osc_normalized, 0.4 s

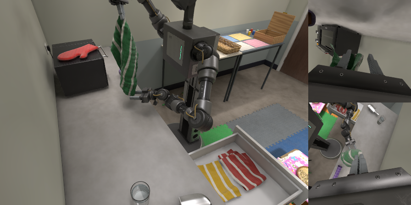R 474 2 1485, 0 50 -87, 77 55 32, 2. L 478 79 1023, 74 -64 -21, 65 76 0, 50. Camera 772 1011 1739, -34 -70 -63, -90 43 0

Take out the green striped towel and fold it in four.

[0.000, 0.000, 0.000, 0.000, 0.000, 0.000, 1.00, -0.003, -0.003, -0.002, 0.000, 0.000, 0.000, 0.24]
